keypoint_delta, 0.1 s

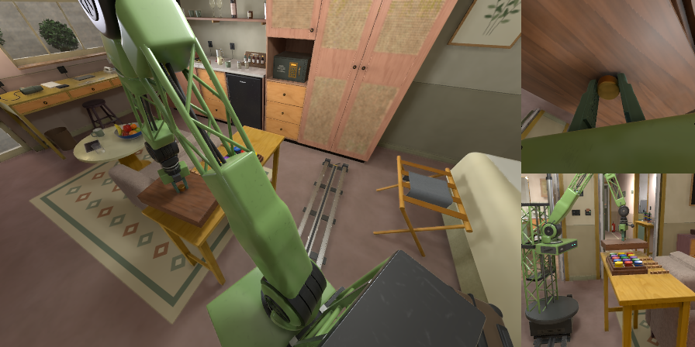R -370 629 538, 0 100 0, 81 0 59, 31. Base. Camera 754, 0 70 72, 100 0 0

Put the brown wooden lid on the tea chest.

R520488526527500516473500484 B500500500
